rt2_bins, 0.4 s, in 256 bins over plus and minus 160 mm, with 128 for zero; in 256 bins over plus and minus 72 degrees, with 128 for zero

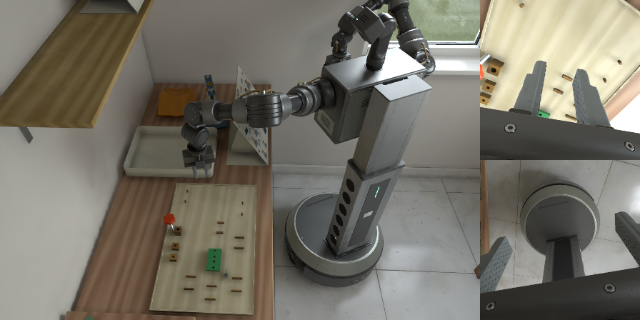R 378 -87 995, 0 0 -100, 0 -100 0, 110. L 24 724 1007, 0 0 -100, -16 -99 0, 30. Base. Camera -889 913 2063, 64 -24 -73, -38 -93 -2

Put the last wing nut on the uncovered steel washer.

0 128 128 128 128 128 128 0 64 141 106 128 129 158 186 128 128 128
